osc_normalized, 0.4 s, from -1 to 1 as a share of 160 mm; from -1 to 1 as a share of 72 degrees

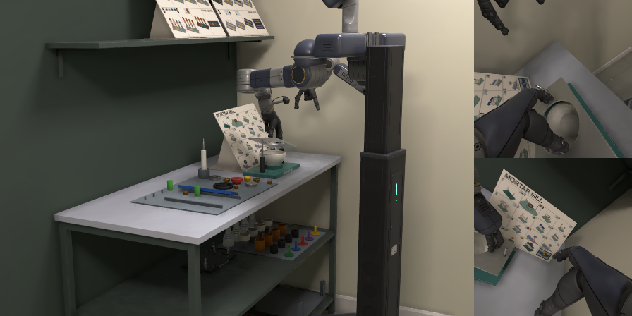R 458 -400 274, 0 0 -100, 100 -1 0, 96, tips 15 -12 123, 23 105 124, 6 106 125, -10 40 66, -21 39 60. L 493 -174 147, -7 20 -98, -18 96 21, 91, tips 15 0 126, 24 -106 124, 6 -107 125, -10 -41 66, -21 -39 60. Base. Camera -1113 2170 644, 60 -77 -20, -79 -61 -1

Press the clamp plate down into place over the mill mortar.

[-0.006, 0.007, 0.000, -0.001, 0.000, 0.004, -0.79, 0.001, 0.046, 0.003, -0.001, -0.035, 0.005, 0.000, -0.043, 0.000, 0.000, 0.000, 0.000, 0.000, 0.000, 0.000, -0.005, 0.006, -0.003, 0.000, 0.000, 0.000, -0.46, -0.001, -0.214, 0.072, 0.000, 0.106, 0.006, 0.000, 0.109, 0.000, 0.000, 0.000, 0.000, 0.000, 0.000, 0.000, -0.001, 0.004, 0.002]
